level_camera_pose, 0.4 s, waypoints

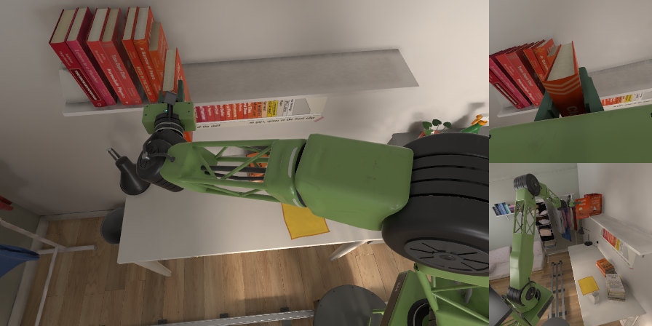R -186 481 510, -8 2 100, 100 0 8, 29. Base. Camera 2093, -1 87 50, 100 2 0
R453620377492502600600500508029 B500500500

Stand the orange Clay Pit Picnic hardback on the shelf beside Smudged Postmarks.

R451613377491501600600500509019
